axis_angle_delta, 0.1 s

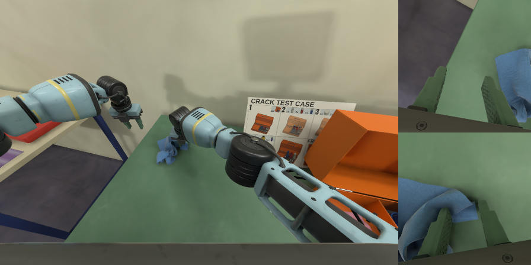R 600 74 22, 16 0 -99, -14 -99 -2, 36. L 621 303 135, 17 1 -99, -1 -100 -1, 47. Base. Head 0 44. Camera 148 0 550, 72 0 -70, 0 -100 0

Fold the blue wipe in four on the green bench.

right position: -0.1 0.0 0.0; rotation: 0.00 -1.00 0.00 0.5
left position: 0.0 0.0 0.0
head: 0.0 0.1
